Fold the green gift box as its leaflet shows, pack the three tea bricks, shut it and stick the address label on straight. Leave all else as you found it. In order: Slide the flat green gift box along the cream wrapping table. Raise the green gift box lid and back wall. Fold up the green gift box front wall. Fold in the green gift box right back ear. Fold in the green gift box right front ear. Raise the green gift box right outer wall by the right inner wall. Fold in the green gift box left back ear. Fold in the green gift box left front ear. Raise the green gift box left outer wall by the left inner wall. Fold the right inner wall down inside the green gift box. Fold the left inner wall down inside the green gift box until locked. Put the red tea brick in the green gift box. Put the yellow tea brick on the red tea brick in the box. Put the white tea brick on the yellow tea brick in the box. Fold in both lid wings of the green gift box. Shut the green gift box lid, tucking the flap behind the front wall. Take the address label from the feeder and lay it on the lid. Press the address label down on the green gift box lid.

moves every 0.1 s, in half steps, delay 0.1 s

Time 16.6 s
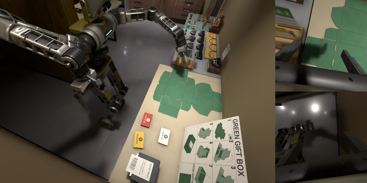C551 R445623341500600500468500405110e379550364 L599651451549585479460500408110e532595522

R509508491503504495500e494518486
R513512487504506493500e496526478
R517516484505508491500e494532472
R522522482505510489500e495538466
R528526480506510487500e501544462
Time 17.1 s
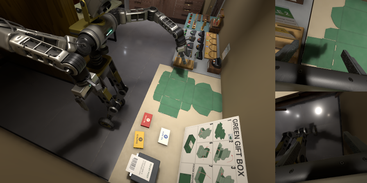C551 R448626337507600503463505407110e378556359 L600651451549585479460500408110e532595522

R533532479506510487500e503552459
R540536478508512488500e506560454
R548540480509512487500e515564452
R556544483509512487500e522564453
R563548487510512489500e532570449
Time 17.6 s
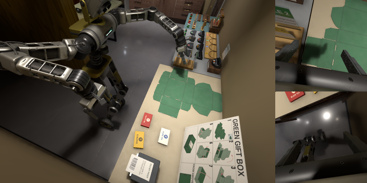C551 R461638331520597510454519413110e381574344 L599651451549585479460500408110e532595522

R572550491509510491500e541574449
R578552497509508491500e555568454
R586552503506508492500e566566457
R593550511505506494500e572564460
R600546519503504495500
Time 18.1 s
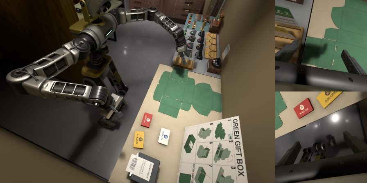C551 R481650330528595515449528419110e392590334 L599651452549585479460500408110e532595522

R604542525500502496500
R605538533497500496500e596542479
R606530538495500497500e600528488
R607520541491498495500e603516496
R603514545487496495500e601512504
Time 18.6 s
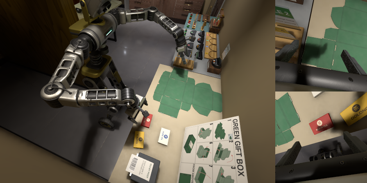C551 R513661339531594513450528418110e424603326 L600651451549585479460500408110e532595522

R600506546485496495500e602500511
R596500546483496494500e597494517
R590494543481496493500e588488522
R584488542482496491500e585484527
R578482541480496490500e577476530
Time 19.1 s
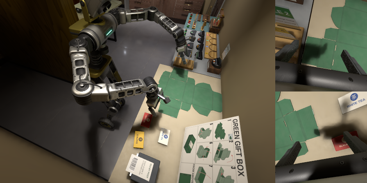C551 R536661350535594500454518413110e445602330 L600651451549585479460500408110e532595522

R570480540480496490500e565478531
R563476534480496490500e559478530
R556476531483496489500e552476531 Le501500498
R549476527485496490500
R540478523487496491500e536478527
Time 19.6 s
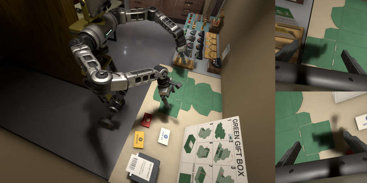C551 R556654360544588484459505409110e466595340 L600651451549585479460500408110e532595522

R531482518488498492500e529478523
R522484513492498494500
R515490510495498497500
R507496504
hold
